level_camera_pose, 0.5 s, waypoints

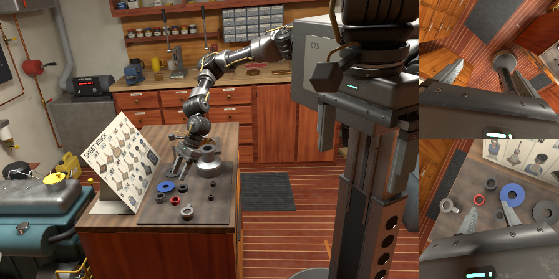R -180 665 1055, -46 84 -28, -52 0 85, 53. L 178 228 363, 0 100 0, -39 0 92, 110. Base. Camera 771, -4 44 89, 100 9 0
R455666514454584472448500585053 L544557341500600500461500592110 B500500500

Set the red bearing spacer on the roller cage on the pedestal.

R450679500454584472448500585053
